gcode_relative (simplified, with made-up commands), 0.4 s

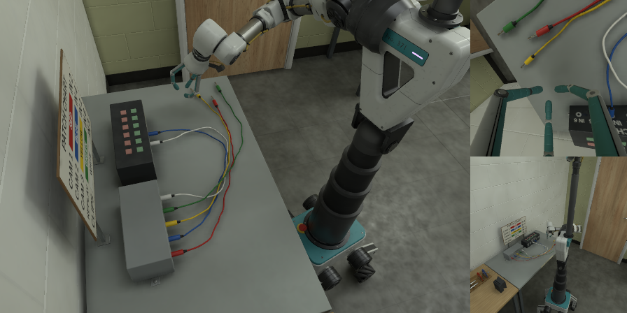R 362 -563 100, 18 -39 -90, 87 49 -4, 30, tips 0 -21 199, 19 11 199, -19 11 199. Base. Camera 736 369 920, -35 -53 -77, -86 51 4

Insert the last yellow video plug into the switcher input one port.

G91 G1 X-39.6 Y-57.3 Z-20.2 A7.1 B1.3 C-23.9 S30.3
